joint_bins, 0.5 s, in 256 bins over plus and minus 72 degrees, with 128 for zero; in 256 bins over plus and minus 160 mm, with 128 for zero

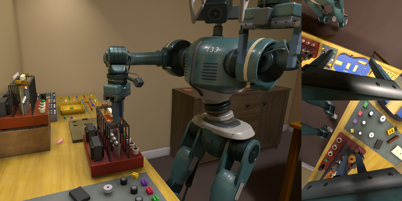R joints 88 17 -84 88 -92 96 -58, 470 -24 193, 0 0 -100, 78 62 0, 23. L joints 23 126 11 123 -42 98 -148, 251 332 408, 0 0 -100, 0 100 0, 110. Torso joints 419. Base. Camera 767 612 437, -54 -80 -25, -83 56 2

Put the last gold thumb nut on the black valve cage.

130 128 129 128 130 130 128 0 128 128 128 128 128 128 128 255 128 128 128 128
